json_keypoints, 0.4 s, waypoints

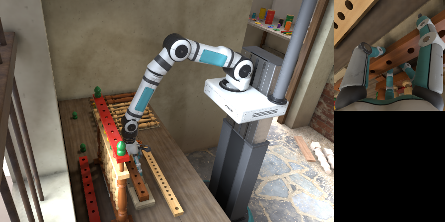R 604 -10 37, 1 0 -100, 100 0 1, 39, tips 0 -28 145, 90 -32 144, 15 23 145, -14 23 146, -90 -32 144. Base. Camera 891 992 1004, -36 -77 -52, -92 38 7
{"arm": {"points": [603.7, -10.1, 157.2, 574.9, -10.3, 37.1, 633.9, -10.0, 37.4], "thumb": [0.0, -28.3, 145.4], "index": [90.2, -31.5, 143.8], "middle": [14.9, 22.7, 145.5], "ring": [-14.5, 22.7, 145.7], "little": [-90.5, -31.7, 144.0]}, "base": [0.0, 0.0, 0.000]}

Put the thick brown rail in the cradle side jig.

{"arm": {"points": [604.6, -9.3, 145.8, 582.4, -9.9, 25.8, 626.3, -9.5, 25.7], "thumb": [0.0, 3.2, 125.3], "index": [89.2, -29.0, 144.7], "middle": [19.7, -6.1, 132.5], "ring": [-19.4, -7.2, 132.7], "little": [-89.4, -29.3, 145.6]}, "base": [0.2, -0.1, 0.000]}
